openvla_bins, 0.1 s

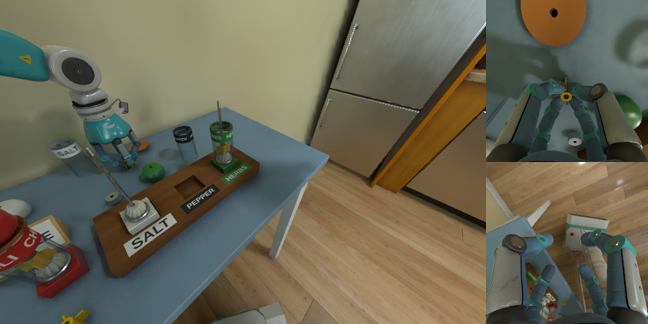R 355 -145 168, 0 75 66, -40 60 -69, 49, tips 0 -31 123, 32 0 123, 0 31 123, -32 0 123. L -307 -6 430, 0 74 67, 67 -50 55, 10, tips 0 11 124, 12 0 124, 0 -13 124, -12 0 124. Base. Head -13 42. Camera 1129, 0 -74 -67

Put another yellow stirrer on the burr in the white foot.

128 128 128 128 128 128 101 128 128 128 128 128 128 128 128 128 128 128 128 129 123 122 128 128 128 0 128 127 128 127 128 128 128 129 127 129 128 128 128 128 128 128 128
